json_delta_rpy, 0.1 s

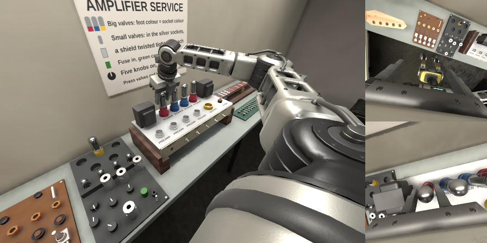R 520 -402 203, 35 -4 -94, -10 -99 0, 42. L 373 155 578, 0 0 -100, 0 -100 0, 110. Base. Head -48 38. Camera 98 -64 497, 53 -59 -61, -74 -67 0

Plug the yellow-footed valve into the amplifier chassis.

{"right": {"position": {"x": -4.3, "y": 0.2, "z": 12.6}}}
